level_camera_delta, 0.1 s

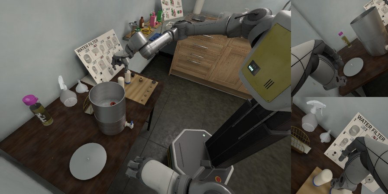R -116 514 697, 0 100 0, -94 0 33, 34, tips 13 16 134, 16 86 135, 7 47 80, -11 43 72. L 29 487 116, -34 93 16, 84 38 -40, 28, tips 15 -28 134, 25 -73 135, 7 -73 135, -11 -74 131. Base. Camera 710, 6 73 68, 100 -9 0

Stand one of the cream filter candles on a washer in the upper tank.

R500530500500500500501t500500500i500499500m500500500r500500500 L500500500500500500501t500501500i500500500 B500500500
